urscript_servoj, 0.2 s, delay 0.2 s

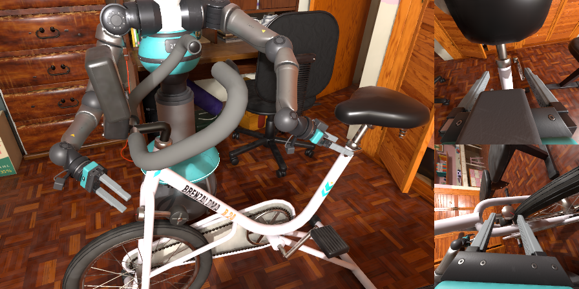R joints 7 23 15 74 -98 65 9, 478 -261 564, 66 61 -44, -30 -32 -90, 49. L joints 73 31 -109 57 -143 89 -52, 517 421 622, 14 86 -50, 99 -14 3, 80. Torso joints 19. Camera 1166 -225 1151, -80 28 -53, 34 94 -1
servoj([0.1228, 0.4015, 0.2697, 1.2951, -1.7091, 1.1332, 0.1550]) # right
rq_move(99) # right
servoj([1.2757, 0.5464, -1.9108, 1.0007, -2.4903, 1.5493, -0.9085]) # left
rq_move(0) # left
set_torso([0.019])

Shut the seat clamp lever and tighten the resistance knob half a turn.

servoj([0.1196, 0.4015, 0.2711, 1.3000, -1.7084, 1.1333, 0.1559]) # right
servoj([1.2853, 0.5594, -1.9248, 1.0315, -2.4910, 1.5994, -0.9062]) # left
